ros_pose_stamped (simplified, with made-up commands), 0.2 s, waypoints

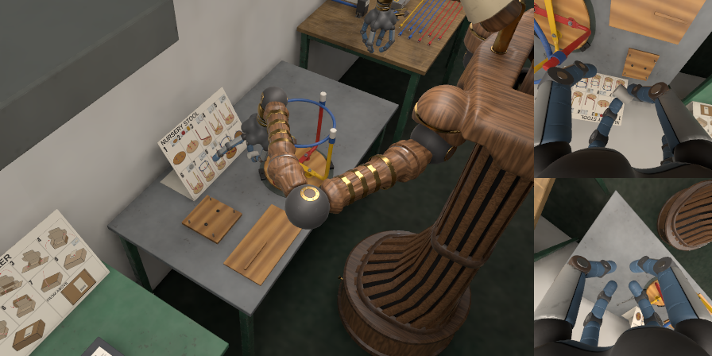R 539 -473 389, 0 0 -100, 4 100 0, 40, tips 0 -30 179, 30 0 179, 0 30 179, -30 0 179. L 629 353 384, 29 0 -96, -81 53 -25, 19, tips 0 24 182, 74 0 182, 0 -14 180, -139 0 161. Base. Camera -38 1306 1579, 35 -55 -75, -84 -54 1
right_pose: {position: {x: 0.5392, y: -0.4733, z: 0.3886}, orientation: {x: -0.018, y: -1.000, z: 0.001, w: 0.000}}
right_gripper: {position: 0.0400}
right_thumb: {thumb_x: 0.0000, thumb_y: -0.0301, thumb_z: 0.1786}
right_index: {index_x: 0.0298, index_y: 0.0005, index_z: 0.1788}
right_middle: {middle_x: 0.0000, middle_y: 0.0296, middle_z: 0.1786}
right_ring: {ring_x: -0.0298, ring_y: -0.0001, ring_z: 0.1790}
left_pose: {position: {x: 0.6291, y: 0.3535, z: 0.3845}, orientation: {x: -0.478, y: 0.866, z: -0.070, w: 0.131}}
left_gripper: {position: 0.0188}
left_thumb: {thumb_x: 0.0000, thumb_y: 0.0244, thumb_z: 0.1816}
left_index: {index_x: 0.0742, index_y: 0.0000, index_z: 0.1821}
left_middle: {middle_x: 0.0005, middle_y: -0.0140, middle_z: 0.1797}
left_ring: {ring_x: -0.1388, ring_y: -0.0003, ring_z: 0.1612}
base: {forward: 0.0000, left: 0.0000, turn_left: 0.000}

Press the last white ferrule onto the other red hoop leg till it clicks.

right_pose: {position: {x: 0.5392, y: -0.4732, z: 0.3887}, orientation: {x: -0.018, y: -1.000, z: 0.001, w: 0.000}}
right_gripper: {position: 0.0403}
right_thumb: {thumb_x: 0.0000, thumb_y: -0.0302, thumb_z: 0.1787}
right_index: {index_x: 0.0302, index_y: 0.0005, index_z: 0.1790}
right_middle: {middle_x: 0.0000, middle_y: 0.0297, middle_z: 0.1790}
right_ring: {ring_x: -0.0301, ring_y: -0.0001, ring_z: 0.1792}
left_pose: {position: {x: 0.6317, y: 0.3448, z: 0.3889}, orientation: {x: -0.429, y: 0.880, z: -0.085, w: 0.183}}
left_gripper: {position: 0.0041}
left_thumb: {thumb_x: 0.0000, thumb_y: 0.0194, thumb_z: 0.1796}
left_index: {index_x: 0.0746, index_y: 0.0000, index_z: 0.1821}
left_middle: {middle_x: -0.0004, middle_y: -0.0062, middle_z: 0.1755}
left_ring: {ring_x: -0.1401, ring_y: -0.0004, ring_z: 0.1601}
base: {forward: -0.0001, left: 0.0000, turn_left: 0.000}
